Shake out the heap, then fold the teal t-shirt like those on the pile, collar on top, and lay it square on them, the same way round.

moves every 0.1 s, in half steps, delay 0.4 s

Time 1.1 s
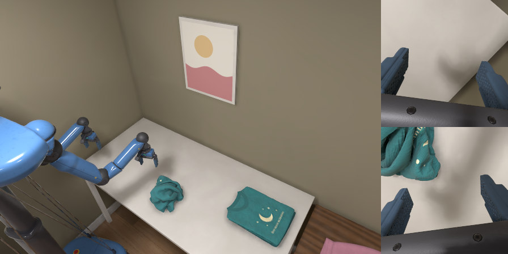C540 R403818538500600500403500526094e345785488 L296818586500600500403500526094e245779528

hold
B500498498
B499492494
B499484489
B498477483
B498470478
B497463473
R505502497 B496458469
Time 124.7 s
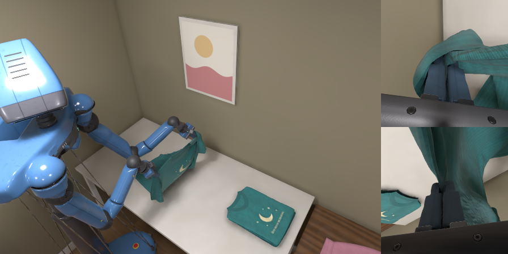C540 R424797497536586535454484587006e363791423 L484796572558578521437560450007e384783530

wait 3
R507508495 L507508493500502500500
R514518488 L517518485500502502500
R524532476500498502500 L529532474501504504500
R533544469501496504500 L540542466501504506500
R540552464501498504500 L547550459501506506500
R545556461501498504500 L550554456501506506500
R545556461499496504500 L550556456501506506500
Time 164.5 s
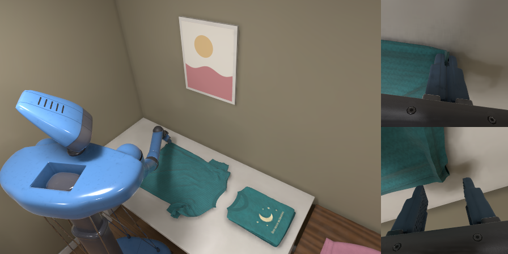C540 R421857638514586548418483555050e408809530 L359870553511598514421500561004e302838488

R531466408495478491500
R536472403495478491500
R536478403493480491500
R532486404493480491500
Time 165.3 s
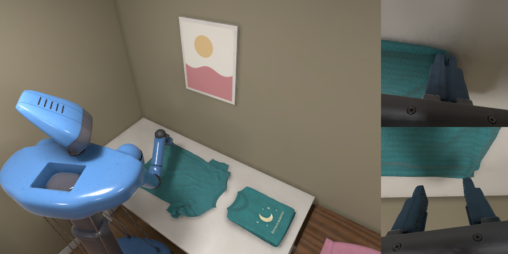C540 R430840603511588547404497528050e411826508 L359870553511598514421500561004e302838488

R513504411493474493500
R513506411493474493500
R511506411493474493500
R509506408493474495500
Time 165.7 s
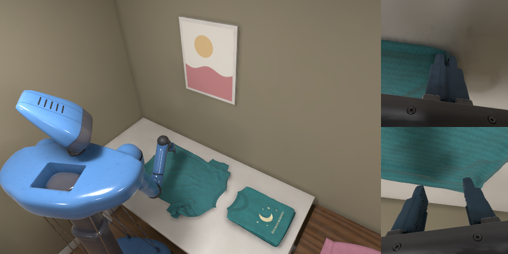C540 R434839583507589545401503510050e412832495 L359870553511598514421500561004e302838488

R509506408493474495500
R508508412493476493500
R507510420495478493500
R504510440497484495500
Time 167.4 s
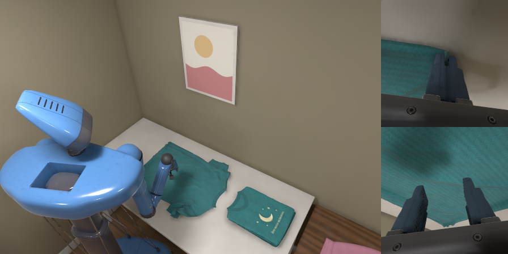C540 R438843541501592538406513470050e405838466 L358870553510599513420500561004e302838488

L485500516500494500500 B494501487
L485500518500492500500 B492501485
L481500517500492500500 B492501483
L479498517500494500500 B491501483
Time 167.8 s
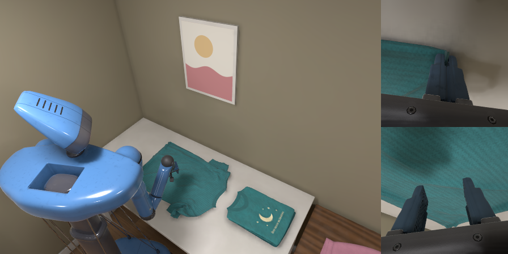C540 R440843536502592538405513472050e405838462 L358870553511598514421500561004e302838488

L478498521500494502500 B491501482
L478500523500492502500 B490501480
L478500525502490500500 B490502479
L478500525502490500500 B489502478
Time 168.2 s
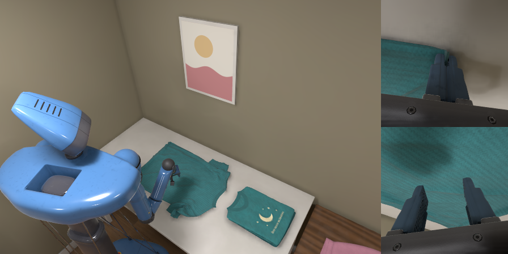C540 R443843529503592538404513477050e404838457 L358870553511598514420500560004e303838487

L474498524500492500500 B488502478
L474498524500492500500 B488501477
L474500524502490500500 B488501477
L473500526502490500500 B488502476
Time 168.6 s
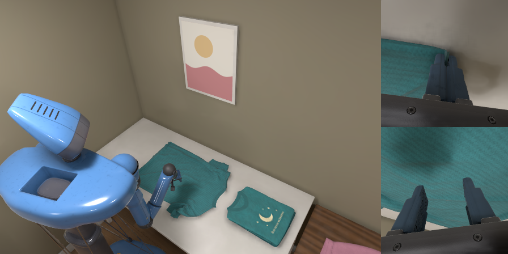C540 R446843519506592538402513483050e403838449 L358870553510599514420500560004e304838487

L473500526500490500500 B488502476
L473500526500490500500 B489502476
L473500526500490502500 B488502476
L473500526500490502500 B488502476
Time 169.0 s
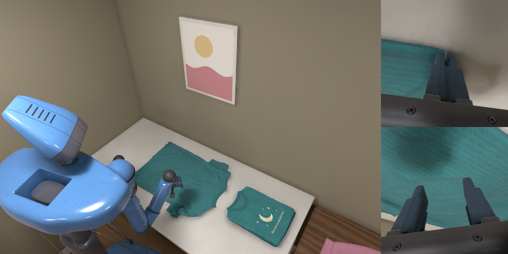C540 R448843506508592537401513490050e401838440 L358870553511598514420500561004e305838486

L473500526500490500500 B488501477
L476498524500492500500 B489501478
L478498525502492500500 B489502478
L478500525502492500500 B490502479
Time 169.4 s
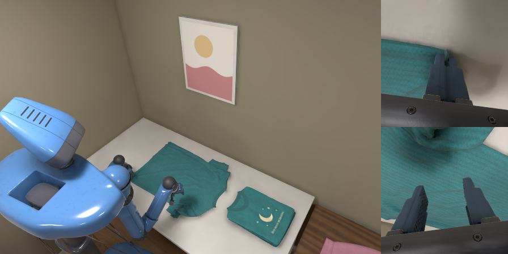C540 R450843494511592536401513497050e398838431 L358870553510599514420500561004e305838485

L476500522500492500500 B490501480
L478500521500492500500 B490501481
L481500519500492502500 B491501482
L483500517500492502500 B492501483
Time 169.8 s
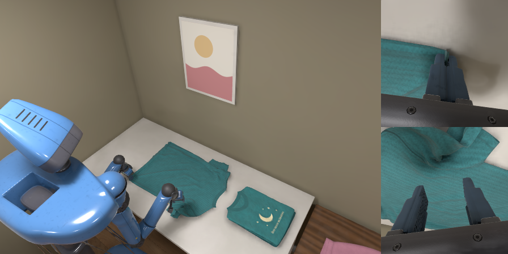C540 R451843483513592536401513503050e394838423 L359870553511598514421500561004e306838485

L483500517500494500500 B493501485
L485500516500496500500 B493501487
L488500514500496500500 B494501488
L488500510500496500500 B495501489
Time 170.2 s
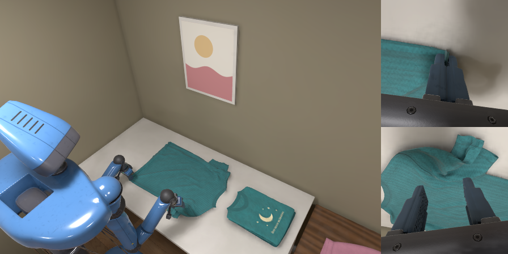C540 R451843472516592535401513509050e391838416 L359870553510599514421500561004e307837485

L490498509502496500500 B496501491
L492498509 B496500493
L495500507500498500500 B497500495
hold
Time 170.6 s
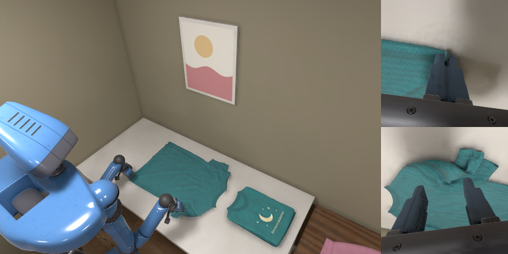C540 R451843465517592534402513513050e389838412 L359870553510599513421500561004e307837484

B500500499
hold
hold
hold
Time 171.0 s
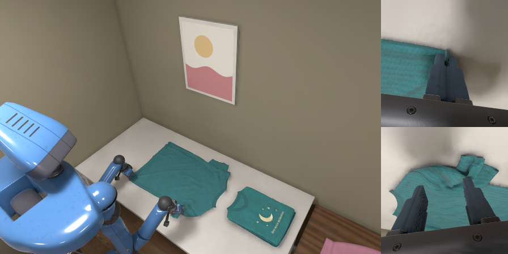C540 R451843461518592534402513515050e387838409 L359870553510598514421500561004e307837484

hold
hold
R497502504498496500496
R497506508496490499500
R496512512494482497500
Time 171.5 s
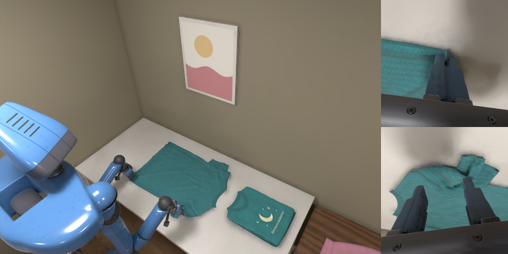C540 R451843461518592534402513515050e387838409 L359870553510599514421500561004e307837484

R493518515490476496500
R491520517488472496500
R493520517488470496500
R493522517488468496500
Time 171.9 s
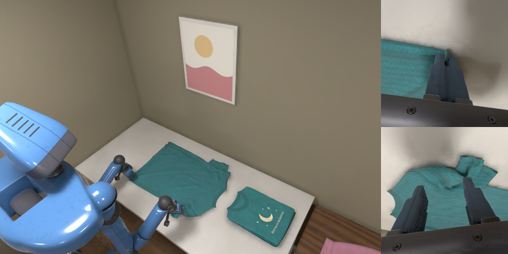C540 R450844462517593533402513512050e387838409 L359870553510598514421500561004e307837484

R493522517488468496500
R493522515488468496500
R494524513488468496500
R492524511488470496500
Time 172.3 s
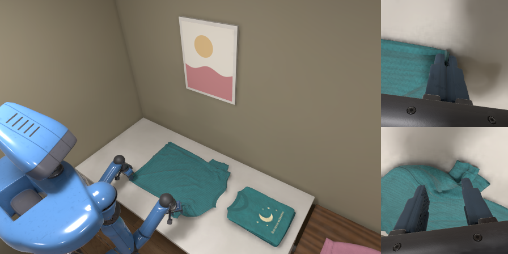C540 R449847465514595529402516493046e389838410 L359870553510598514421500561004e307837484

R494522511488470496500
R494524509488468496500
R495524507488468496500
R497524506489470494500
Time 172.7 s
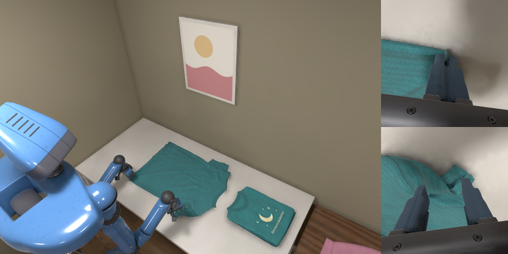C540 R448853469510597522408517465046e390838412 L359870553510599514421500561004e307837484

R497524506488472496500
R495526503490478498500
R495526503494486501500
R495528503494490501500
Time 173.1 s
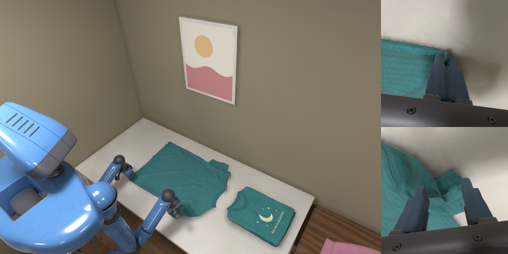C540 R446859471508598516420516443046e390838413 L359870553510599514421500561004e307837484

R495528503495490503500
R496526501495492503500
R498524502496494501500
R498518502498494502500
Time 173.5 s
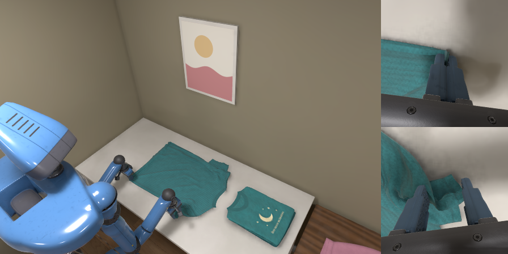C540 R446864472508599510430513430046e390838413 L359870553510599514421500561004e307837484

R498512500498496502500
R500506500
hold
hold
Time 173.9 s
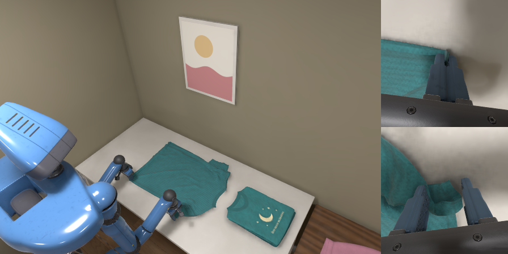C540 R445870473505600506435508424046e390838414 L359870553510599514421500561004e307837484

R500502498500500500497
hold
hold
hold
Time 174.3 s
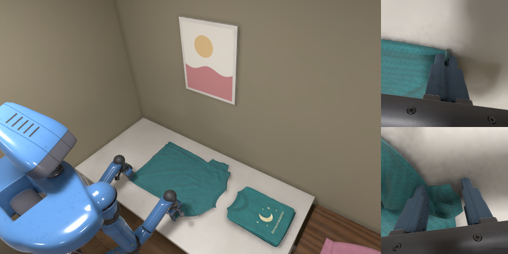C540 R445872473505600506437508423046e390838414 L359870553511598514421500561004e307837484

R498502500498500502497
hold
R500502500500500500497
hold
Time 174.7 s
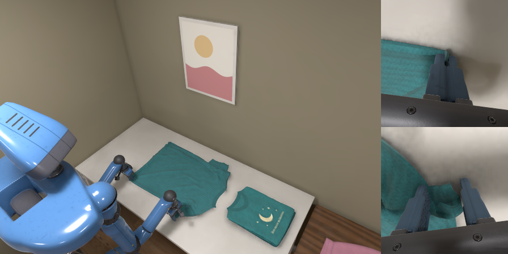C540 R445872473505600506437508423043e390838413 L359870553510599514421500561004e307837484

R498502498498500500497
hold
R500502498500500502497
hold
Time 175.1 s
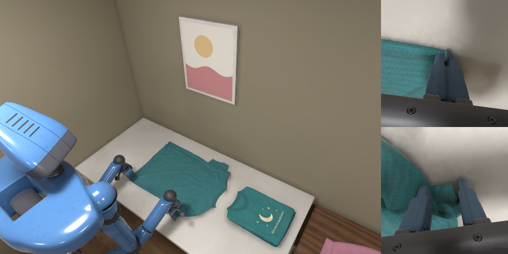C540 R445872473505600506437508423038e390838414 L359870553510599514421500561004e307837484

R498502498500500500497
hold
R498504500498500502497
R500502500
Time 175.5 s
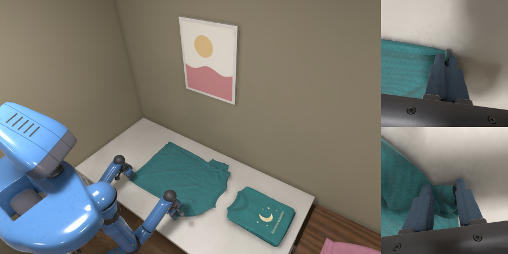C540 R445872473505600506437508423032e390838414 L359870553510598514421500561004e307837484

R500502498498500500497
hold
R498504498500500500497
hold
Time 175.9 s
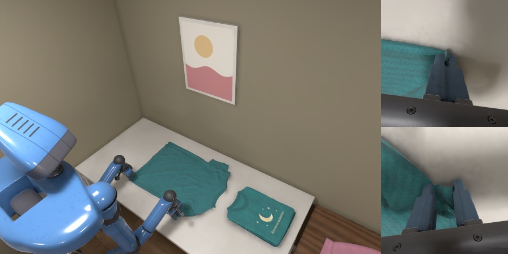C540 R445872473505600506437507423027e390838414 L359870553511598514421500561004e307837484

R498504498500502502497
hold
R500504500498500502497
hold
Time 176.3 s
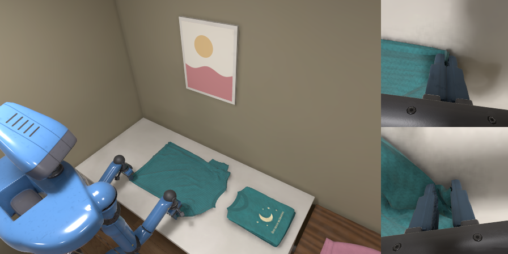C540 R445872473505600506437508423021e390838414 L359870553510599514421500561004e307837484

R498504498498500500497
hold
R498504498500500500497
hold
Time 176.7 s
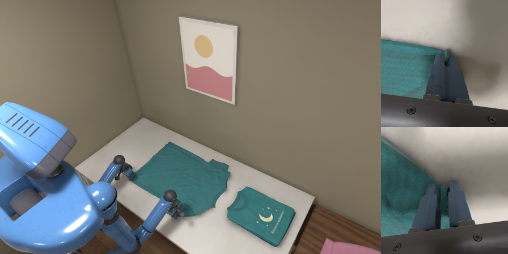C540 R445872473504600506437508423016e391838414 L359870553511598514421500561004e307837484

R498504498498500502497
hold
R500504498498500500497
hold
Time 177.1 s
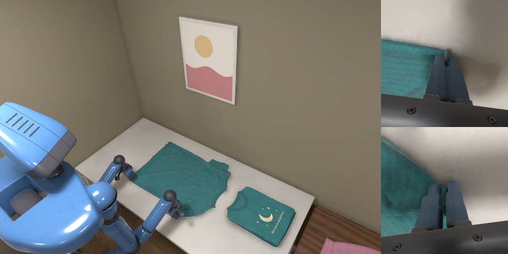C540 R445872473505600506437508423012e390838414 L359870553510598514421500561004e307837484

R498504498
R498504498500500502500
hold
R500504498500500500508
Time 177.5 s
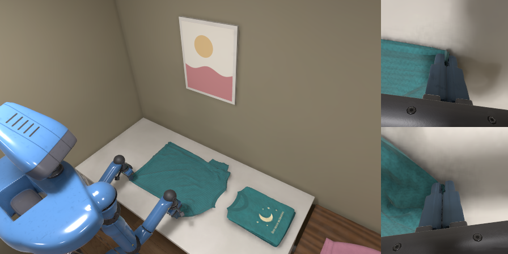C540 R445871473505600506437508423006e391838414 L359870553511598514421500561004e307837484

hold
hold
hold
hold
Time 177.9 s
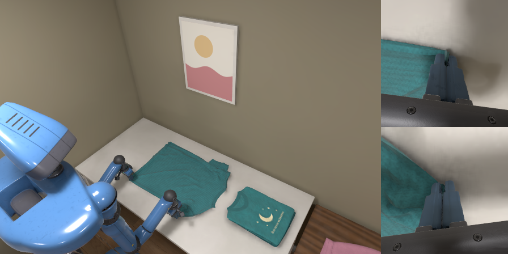C540 R445871473505600506437508423006e390838414 L359870553510598514421500561004e307837484

hold
hold
hold
hold
R500504500498500502490
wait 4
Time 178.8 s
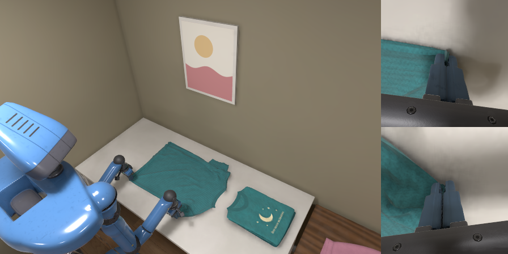C540 R445872473505600506437508423006e390838414 L359870553511598514421500561004e307837484

R497502491502500498500 L500498500500496500500
R497498483505500495500 L500496500500490498500
R496490477510500491500 L502494500501484496500
R496482475514500488500 L502492500499480496500
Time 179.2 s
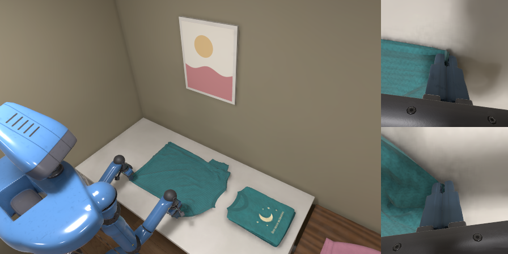C540 R445871473504600506437507423004e391838414 L359870553511598514421500561004e307837484

R502474478517498485500 L502488502499476496500
R505468483519498485500 L501486504499474496500
R506466487519498485500 L503486505499472494500
R509464493519498485500 L503486505499472494500
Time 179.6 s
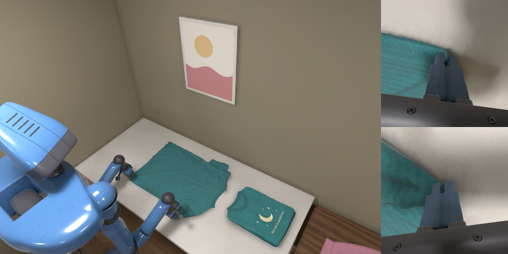C540 R444870470509599512438515423004e387838410 L359869553511598515416502554004e307837484

R511462498516498486500 L503486507499470494500
R512458504514498488500 L505484507499468494500
R518452515512500490500 L509480510497466493500
R526446525511500492500 L510478514497466491500
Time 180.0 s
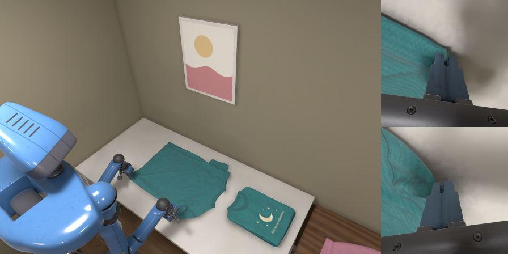C540 R445863467520595525442532426004e379838403 L360866554512598516407506536004e308837485

R533444536510500491500 L511478518497464491500
R538444543510500491500 L513478518497464493500
R539448545510500491500 L515480519497464493500
R539454545509500493500 L515480519495464491500
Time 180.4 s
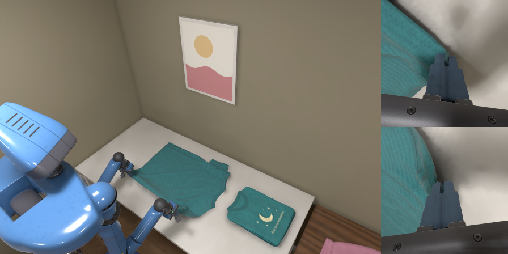C540 R448854468527590534445544429004e378838402 L361863555513598517402510515004e309837486

R536464542 L513482518495464493500
R532472540500500500500 L513486518495464495500
R532476540496500501500 L515488521492462497500
R534478540495500503500 L515488521492462497500
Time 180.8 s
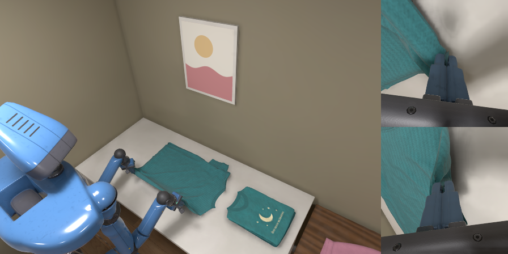C540 R456843477532586541448552432004e387838410 L364858559514597519402516488004e312836491

R534482540495500505500 L515490521492464497500
R536484542495500505500 L515492521492464497500
R536490542493502503500 L515494521492464497500
R534496542493502503500 L515496521492464497500
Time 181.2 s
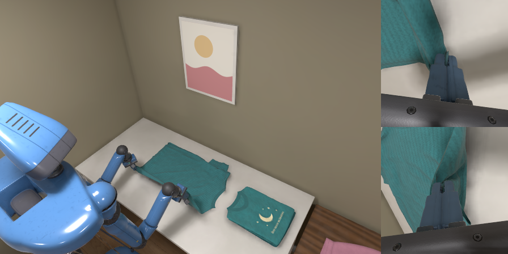C540 R464835487532585541448552432004e398836420 L367855564512598517412519457004e316834496

R535500544493500505500 L515500521492462499500
R537506547491500507500 L515504521492462501500
R537514547491500507500 L515508521492464501500
R539520549491500507500 L515510521492464501500
